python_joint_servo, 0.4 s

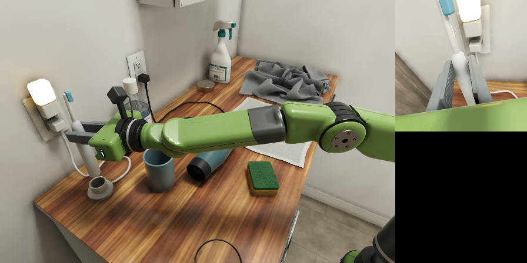R joints -30 71 31 -108 16 -78, 736 360 195, 95 27 -15, 28 -96 0, 25. Camera 311 550 493, 42 -67 -61, -85 -53 0
arm.servo_j([-0.524, 1.245, 0.539, -1.888, 0.287, -1.357])
arm.gripper.move(0.025)

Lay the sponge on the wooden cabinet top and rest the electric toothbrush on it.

arm.servo_j([-0.556, 0.940, 0.896, -1.648, 0.400, -1.509])
arm.gripper.move(0.011)
